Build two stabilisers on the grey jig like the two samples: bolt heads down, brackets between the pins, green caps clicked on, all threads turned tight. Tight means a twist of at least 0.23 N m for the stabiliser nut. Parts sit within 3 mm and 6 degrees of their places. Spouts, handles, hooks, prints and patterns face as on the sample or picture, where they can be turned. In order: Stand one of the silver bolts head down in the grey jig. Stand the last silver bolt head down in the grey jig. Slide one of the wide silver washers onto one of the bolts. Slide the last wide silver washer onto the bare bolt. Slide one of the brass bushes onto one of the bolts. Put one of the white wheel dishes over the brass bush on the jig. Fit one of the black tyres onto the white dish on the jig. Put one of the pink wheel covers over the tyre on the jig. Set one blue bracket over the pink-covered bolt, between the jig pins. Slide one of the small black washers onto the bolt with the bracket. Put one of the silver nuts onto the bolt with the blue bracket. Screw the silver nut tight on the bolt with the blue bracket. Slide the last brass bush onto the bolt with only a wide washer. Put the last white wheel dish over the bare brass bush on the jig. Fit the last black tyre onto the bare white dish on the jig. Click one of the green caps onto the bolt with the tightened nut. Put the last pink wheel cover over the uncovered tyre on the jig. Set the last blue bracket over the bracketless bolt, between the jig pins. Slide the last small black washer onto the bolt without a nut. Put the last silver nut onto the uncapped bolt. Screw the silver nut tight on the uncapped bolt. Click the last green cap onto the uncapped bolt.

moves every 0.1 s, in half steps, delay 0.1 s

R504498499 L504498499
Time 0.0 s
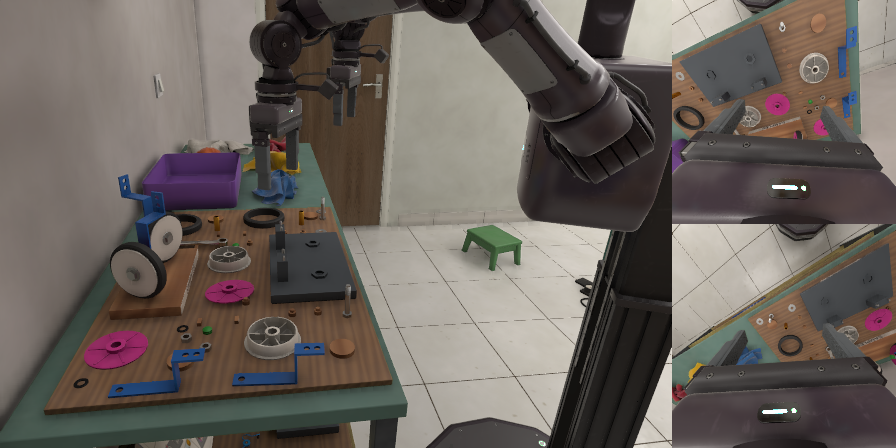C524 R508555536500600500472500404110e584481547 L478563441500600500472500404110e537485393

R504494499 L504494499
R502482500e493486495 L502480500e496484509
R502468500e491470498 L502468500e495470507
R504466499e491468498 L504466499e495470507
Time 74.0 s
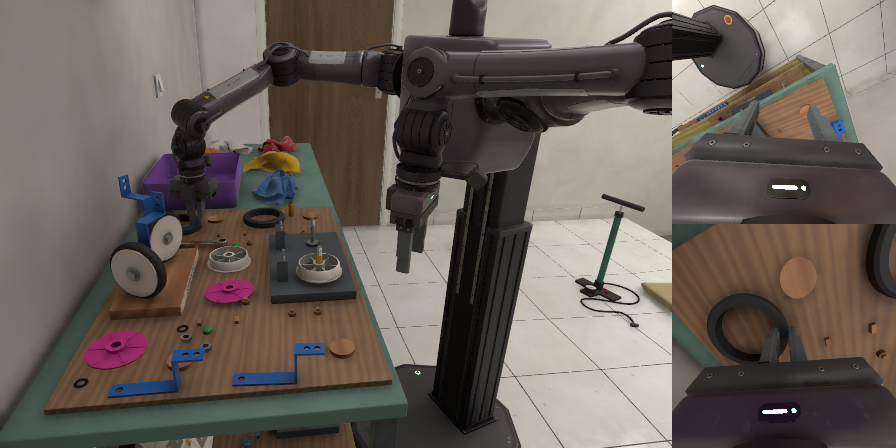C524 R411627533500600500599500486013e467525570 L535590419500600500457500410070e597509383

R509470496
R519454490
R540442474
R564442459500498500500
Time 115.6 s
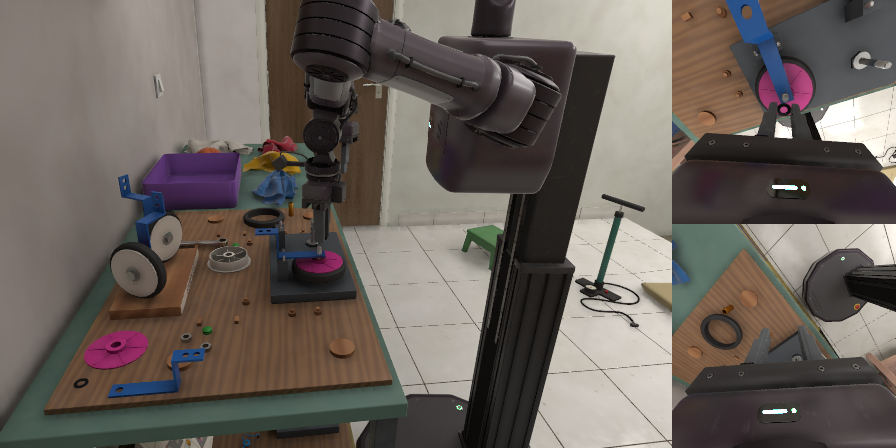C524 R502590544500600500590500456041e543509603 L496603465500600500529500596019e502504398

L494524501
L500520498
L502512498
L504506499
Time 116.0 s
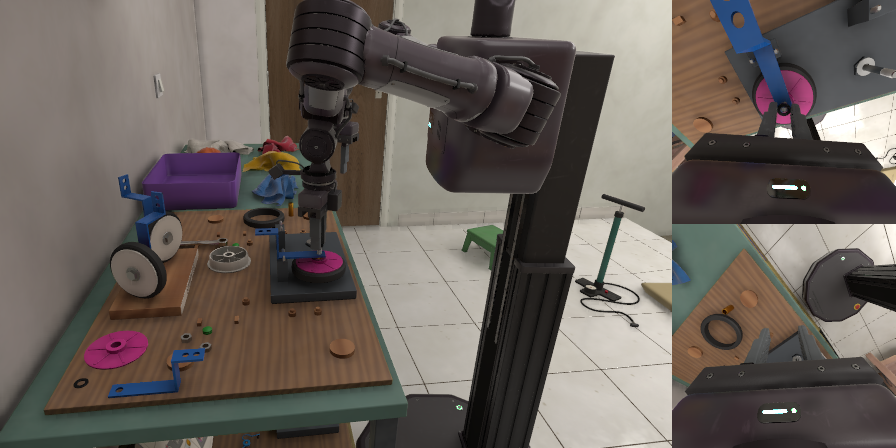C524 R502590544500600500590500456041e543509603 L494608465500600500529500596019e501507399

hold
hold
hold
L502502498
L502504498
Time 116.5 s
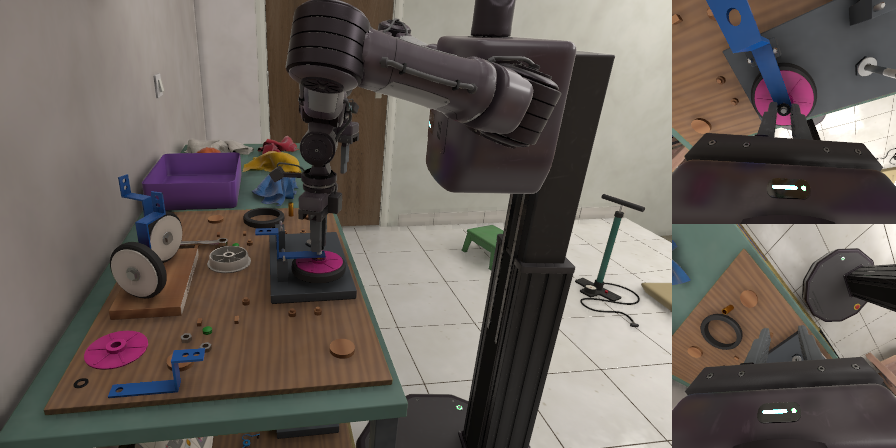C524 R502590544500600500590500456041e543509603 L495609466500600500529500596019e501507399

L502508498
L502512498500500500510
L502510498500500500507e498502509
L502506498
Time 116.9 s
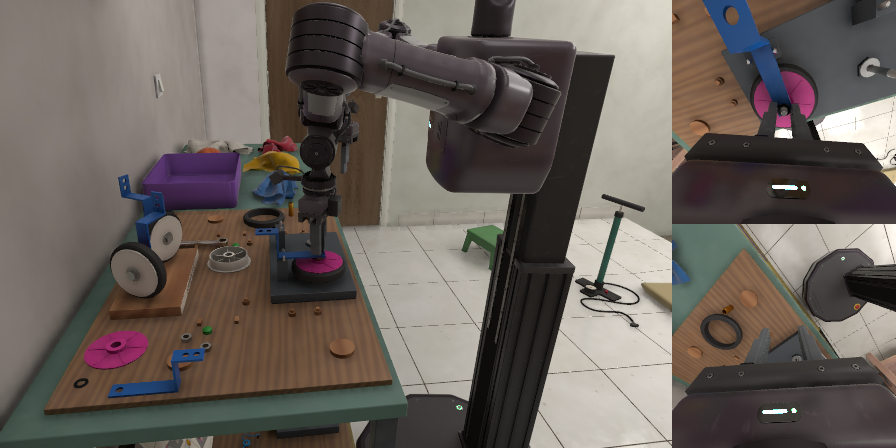C524 R502590544500600500590500456041e543509603 L495611466500600500529500596019e500508400

hold
hold
L504498499
hold
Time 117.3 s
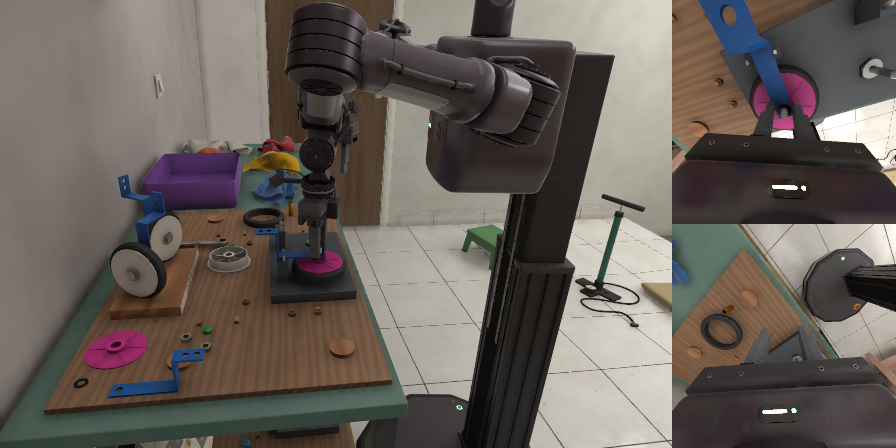C524 R502590544500600500590500456041e543509603 L494611466500600500529500596026e500508400

hold
hold
L502496498
L502488498
L502476498
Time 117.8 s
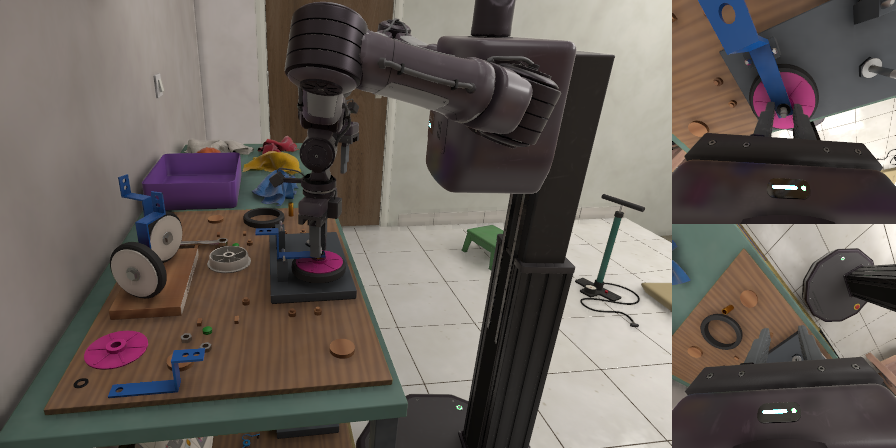C524 R502590544500600500590500456041e543509603 L495611466500600500529500596026e500507400

L499466494500498500500
L486468478500494500500
L470478459500488500500
L451496436500480500500
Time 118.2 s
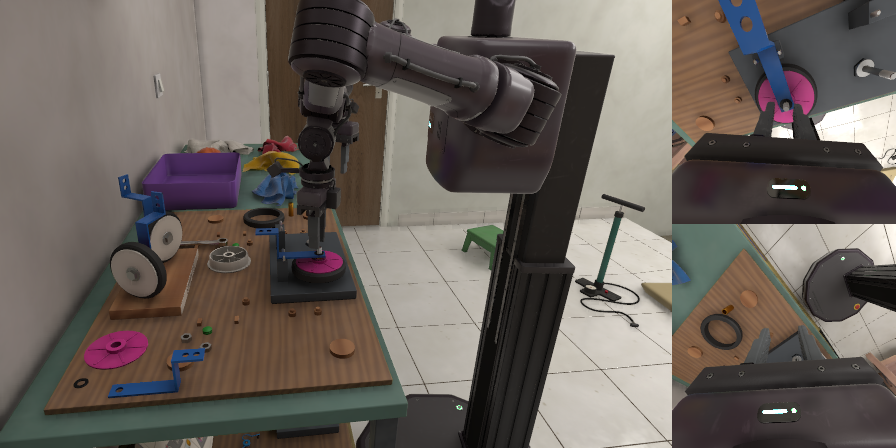C524 R503590544500600500590500456041e543509603 L493605464500600500527500596026e502505397

L438512418500474500500
L432524409500472500500e521514451
L430528407500472500500e519514460
L425528406500470502500
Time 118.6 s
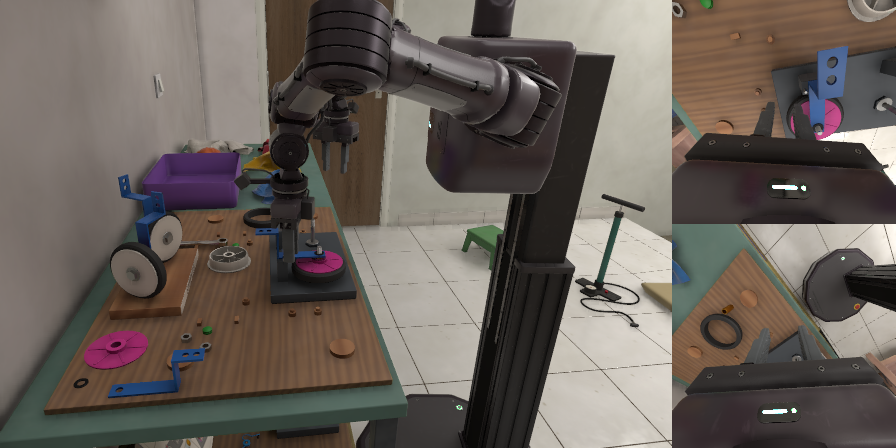C524 R502590543500600500590500456041e543509603 L478608445501600500506500600026e508507384

L427530406500470502500
L427532406498472500500
L428528412498472500500
L436526421500474502500e497532494
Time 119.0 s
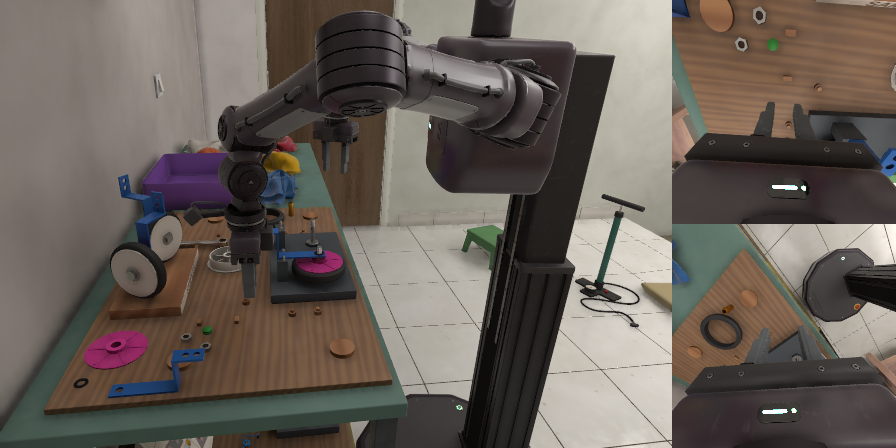C524 R502590543500600500590500456041e543509603 L461615424501600500484500599026e509512379

L446522431500478502500e495532497
L462516448500484500500
L475510464500488502500
L486504480498494502500
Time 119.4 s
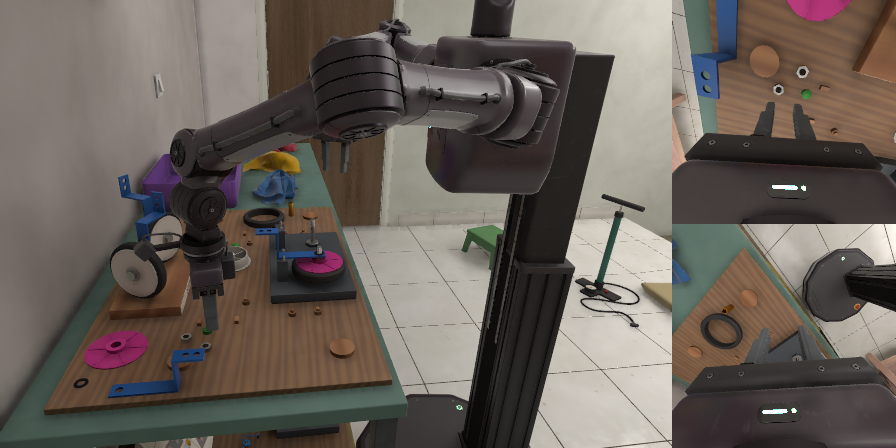C524 R502590543500600500590500456041e543509603 L450620411501600501469500595026e509517379

L494500491
hold
hold
hold
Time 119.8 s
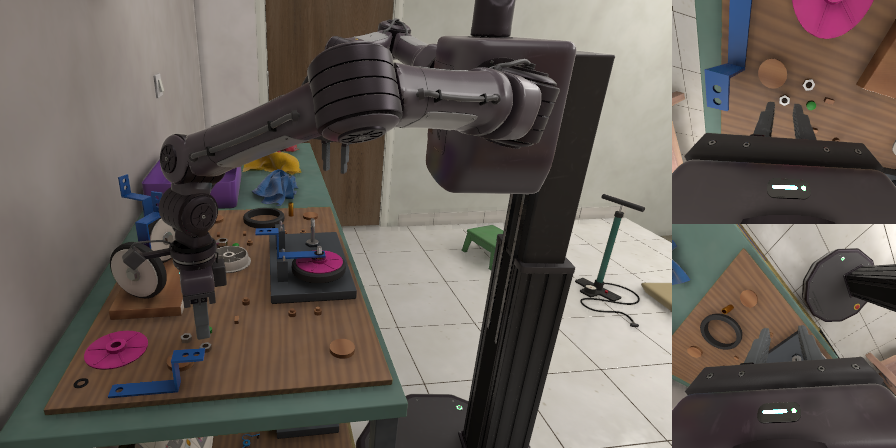C524 R502590543500600500590500456041e543509603 L448620409500600500467500594026e509518379

hold
hold
L502498502
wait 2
L504498499500498500500
hold
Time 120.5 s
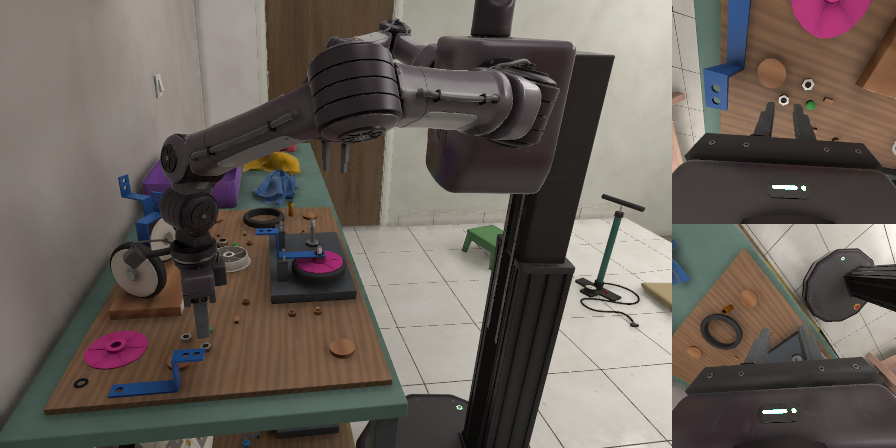C524 R502590543500600500590500456041e543509603 L448620409500600500467500594026e509517379

L502500500
L502502500
L502508500
L502520500500496500500
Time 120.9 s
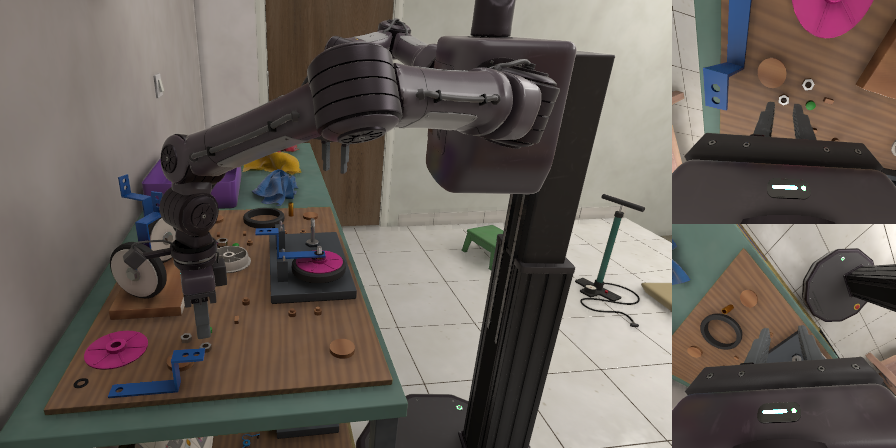C524 R502590543500600500590500456041e543509603 L448621409500600500466500594026e508518379

L504532499500494500500
L504534499
L502532500
L502520500
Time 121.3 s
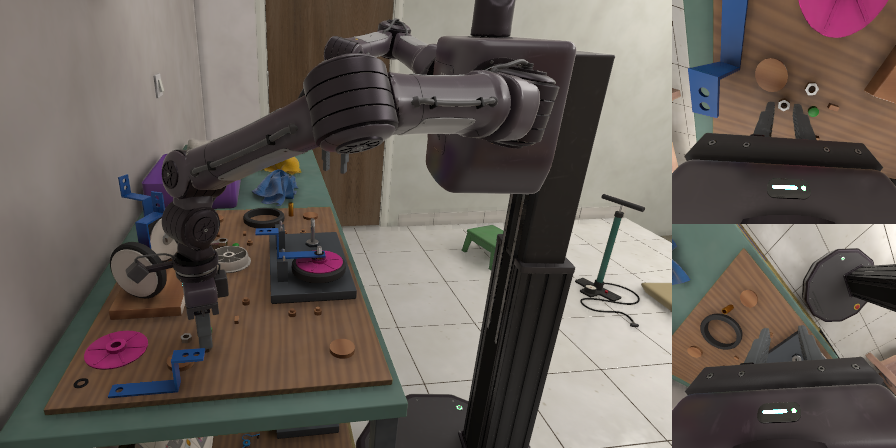C524 R502590543500600500590500456041e543509603 L448627409500600500464500593026e507522381

L504508499
L502502500
L502500500
hold
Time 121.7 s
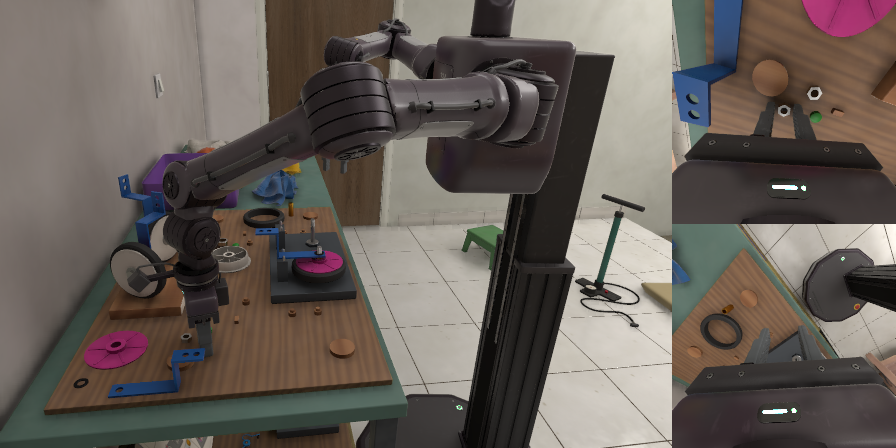C524 R502590543500600500590500456041e543509603 L448630409500600500464500593026e507523381

L502498500500498500474
hold
hold
hold
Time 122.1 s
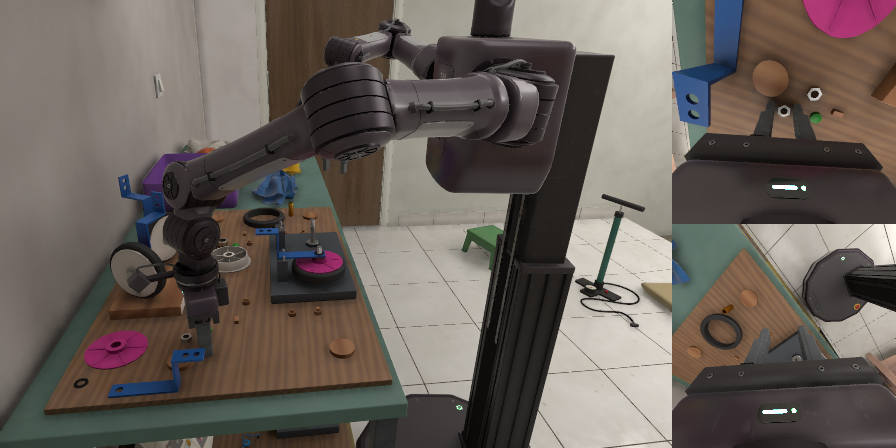C524 R502590543500600500590500456041e543509603 L448630409500600500463500593026e507523381

hold
hold
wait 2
L502494500
L504488501
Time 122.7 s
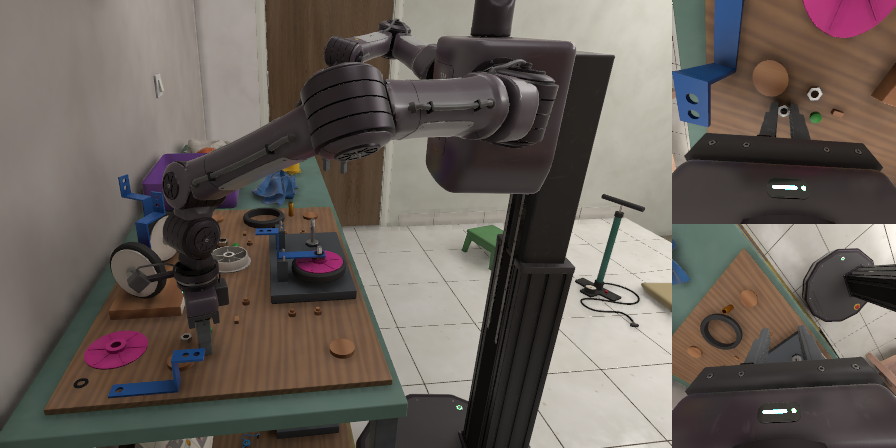C524 R502590543500600500590500456041e543509603 L448630409500600500463500593016e507523381

L510474508500494500500
L517458517500486500500
L531450537500472500500
L548450558500456500500
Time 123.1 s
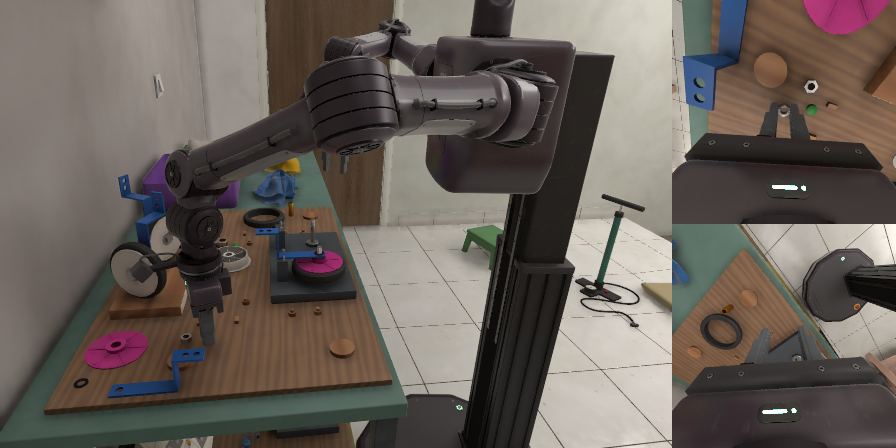C524 R502590543500600500590500456041e543509603 L451623412500600500456500590016e509520378

L561456574500442500500
L571462584500432500500e498496502
L574466592500428500500e490490514
L575468594502428498500e483474530
